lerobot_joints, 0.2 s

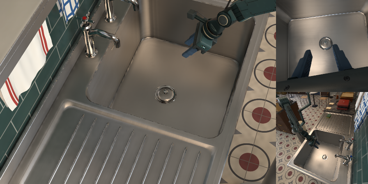R joints 34 29 118 -21 8 146, 458 -188 943, 53 7 -84, 14 -99 0, 46. Camera 229 777 2188, 22 -50 -84, -93 -35 -4
{"j1.pos": 34.1, "j2.pos": 28.7, "j3.pos": 117.6, "j4.pos": -21.3, "j5.pos": 7.9, "j6.pos": 145.7, "grip.pos": 42}

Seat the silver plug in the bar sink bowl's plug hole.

{"done": true}
